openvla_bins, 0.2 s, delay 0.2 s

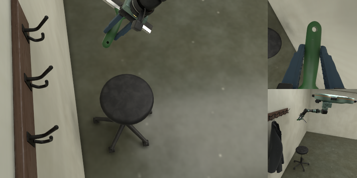R -71 -183 909, -60 36 71, -77 -50 -40, 29. Camera 2102, 6 -42 -91

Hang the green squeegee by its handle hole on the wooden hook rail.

127 137 103 108 129 148 0
